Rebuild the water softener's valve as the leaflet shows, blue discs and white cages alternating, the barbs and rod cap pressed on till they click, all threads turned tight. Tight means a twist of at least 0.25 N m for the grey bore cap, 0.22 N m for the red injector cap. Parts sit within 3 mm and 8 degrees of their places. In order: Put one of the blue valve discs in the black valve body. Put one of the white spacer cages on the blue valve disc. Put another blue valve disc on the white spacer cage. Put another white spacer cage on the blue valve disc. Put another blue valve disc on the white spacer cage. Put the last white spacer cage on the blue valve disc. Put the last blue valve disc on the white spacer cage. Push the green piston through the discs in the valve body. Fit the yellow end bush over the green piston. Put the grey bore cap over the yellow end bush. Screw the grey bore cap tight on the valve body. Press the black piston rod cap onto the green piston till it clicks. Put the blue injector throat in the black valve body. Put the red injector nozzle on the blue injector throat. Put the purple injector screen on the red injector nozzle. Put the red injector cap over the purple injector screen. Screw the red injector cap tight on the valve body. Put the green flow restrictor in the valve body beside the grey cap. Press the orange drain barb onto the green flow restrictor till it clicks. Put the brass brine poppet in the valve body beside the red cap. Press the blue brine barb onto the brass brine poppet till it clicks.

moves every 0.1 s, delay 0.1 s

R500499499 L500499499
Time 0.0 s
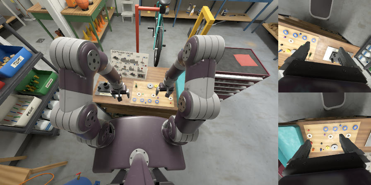C561 R548668340500600500400500495094e547547312 L466661329500600501400500496094e460542298

B502502504
B506508516
B512516531
B518524545
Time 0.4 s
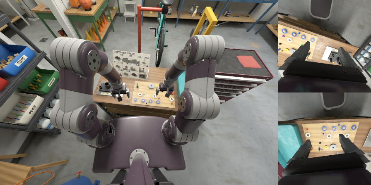C561 R547667341500600500400500495094e544547313 L465661330500600501400500496094e457542300

B523530557
L495501502 B526535566
B528538571
B528539572
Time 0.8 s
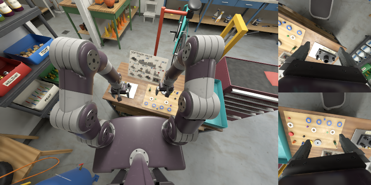C561 R548668340500600500400500495094e550547308 L466661329500600500400500496094e462542297

B526537570
B524534564
B521529554
B517522542
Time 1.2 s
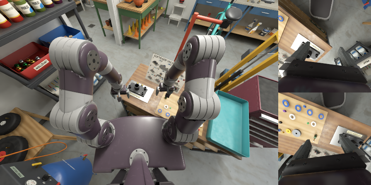C561 R549667340501600500400501495094e548547311 L467661328501600500400501496094e461541297

B511514527
B504506512
hold
hold
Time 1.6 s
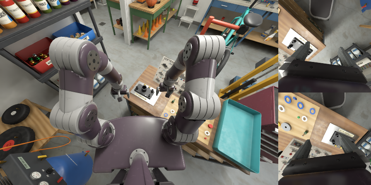C561 R549668340501600500400501495094e549547310 L467661328501600500400501496094e461541297

hold
hold
hold
hold
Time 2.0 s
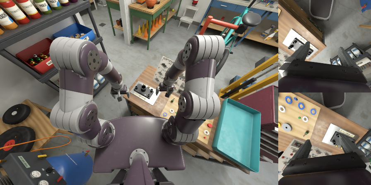C561 R548668341500600500400500495094e547547312 L466661329500600500400500496094e459542299

hold
hold
hold
R500500499 L500500499
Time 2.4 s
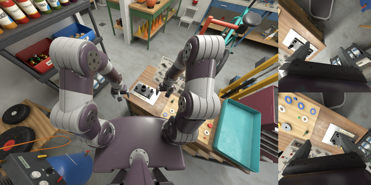C561 R548667340500600500400500495094e547547312 L466661329500600501400500496094e459542298

R499504500e500505501 L499504500e500505501
R499511500e500512500 L499511500e500512500
R500519499e500519500 L500519499e500519500
R500524498e500524502 L500525498e501524503
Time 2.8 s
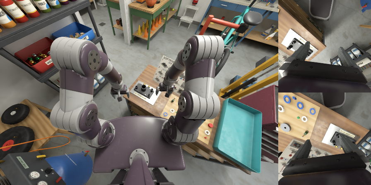C561 R548668341500600500400500495094e547547312 L466662329500600500400500496094e460542299

R500525498e500524503 L500525498e501524503
R500522499e500523502 L500522499e500522501
R500521499e500522501 L500521499e500522501
R500520499e500521500 L500520499e500521500
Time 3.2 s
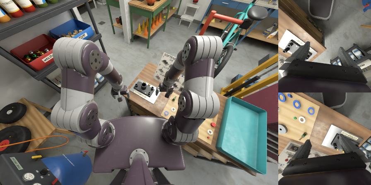C561 R548669341500600500400500495094e547547313 L466663329500600500400500496094e460541300

R499518499e500520499 L499519499e500520499
R499514499e500517495 L499514499e499517495
Re500510495 Le499510495
hold
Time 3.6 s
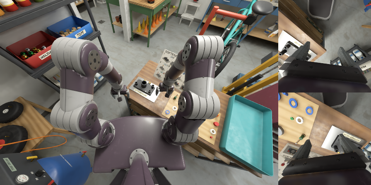C561 R548668340500600500400500495094e547546312 L466661329500600500400500496094e460541299

R500499499
L500501499
hold
hold
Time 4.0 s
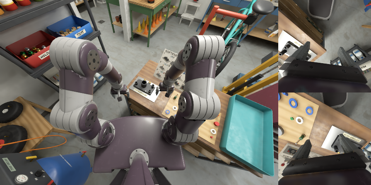C561 R548667341500600500400500495094e547547312 L466661329500600500400500496094e460542298

hold
hold
hold
hold
hold
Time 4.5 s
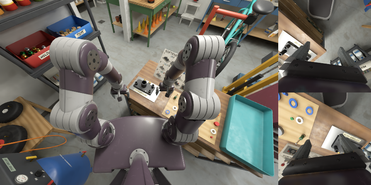C561 R548667341500600500400500495094e547547312 L466661329500600500400500496094e460542298

hold
R500499498
hold
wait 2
R502502495500503500460 L496497495
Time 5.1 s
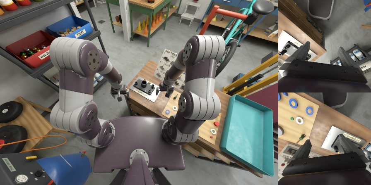C561 R548667340500600500400500495094e547547312 L466661329500600500400500496094e460542298

R505505490500506500460 L490494491
R510511482500511500463 L481490484
R516517475500516500500 L474486478
R521524468500521500500 L470484475
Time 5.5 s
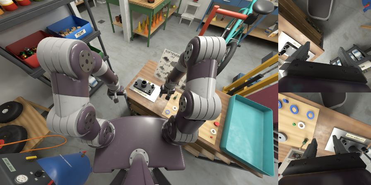C561 R552672334500600500401500511052e550549313 L459657323501600501400501496094e455538291

R523531464500523500500 L468483474
R523535464500523499500 L467483474
R521536467500522499500e530533517 L468483474
R516535473500517500500e528535518 L469483475
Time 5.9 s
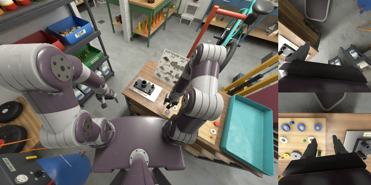C561 R562687320500600500410500543052e562561319 L446650313501600501400501496094e450533278

R511532482501511499500e521534514 L471484477
R505524490501506499500e511527510 L477489482
R501514496e504517507 L485493488
R500507499 L492496494
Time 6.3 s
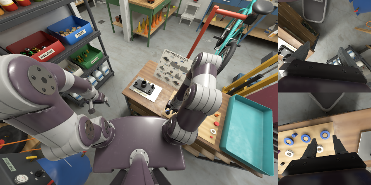C561 R565698315500600500415500553052e568572323 L436645305501600501400501496094e449531268

hold
hold
L499500499
hold
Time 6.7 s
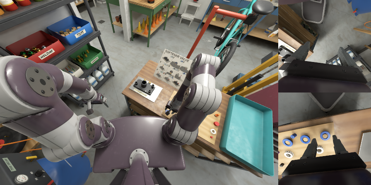C561 R565699315500600500415500553052e568573324 L436645305500600501400500496094e449530268

hold
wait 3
R499503499
R499508500
R499514500
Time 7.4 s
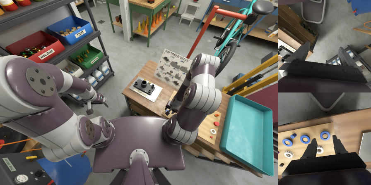C561 R565699315500600500415500553052e568574324 L435645305500600501400500496094e449530268

R498517500
R498514500
R499509500
R500504499
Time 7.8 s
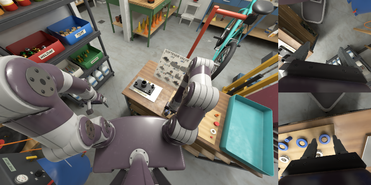C561 R564706316500600500415500553052e568580327 L435645305500600501400500496094e449530268

R500501499
hold
R500499499500500500483
hold
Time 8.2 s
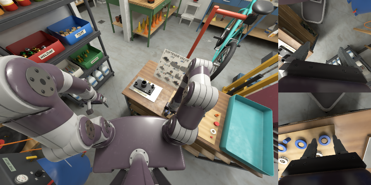C561 R565707316500600500415500553052e569582327 L435645305500600501400500496094e449530268

hold
hold
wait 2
R499493500
R499486501
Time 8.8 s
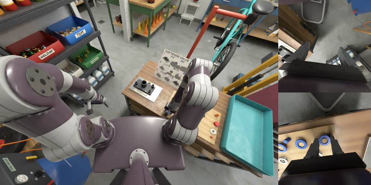C561 R565707315500600500415500553039e569582327 L435645305500600501400500496094e449530268

R495479506
R489476513
R479477524
R471480535
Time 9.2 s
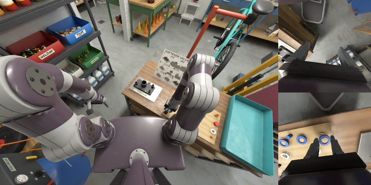C561 R562699318500600500415500553039e564573326 L435645305500600500400500496094e449530268

R465480543
R463479547
R463479547
R463480547
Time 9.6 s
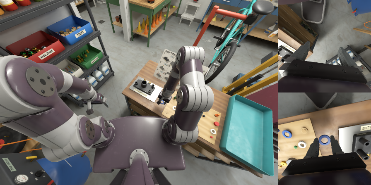C561 R548690335500600500415500553039e548564326 L436645305500600500400500496094e450530268

R460482548
R459484549
R459487549
R460489549500499502500
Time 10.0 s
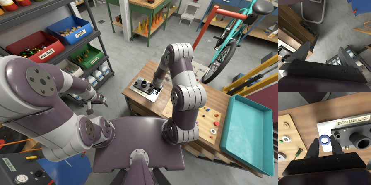C561 R532683356501600500415501553039e536563326 L435645305500600501400500496094e450530268

R462490546
R465492542
R472499533
R481505523
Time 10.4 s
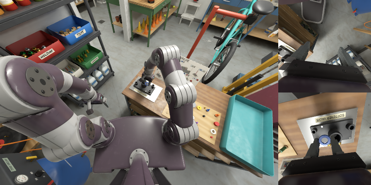C561 R516678375500600499415501552039e528569331 L436645305500600501400500496094e450530267

R490510513
R496513505
hold
R501502499
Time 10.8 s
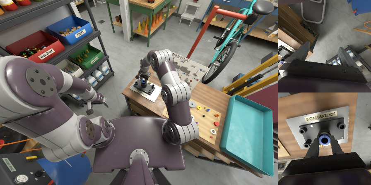C561 R510682381500600500415500552039e525577334 L436645304500600501400500496094e450530267

R501500499
hold
hold
hold
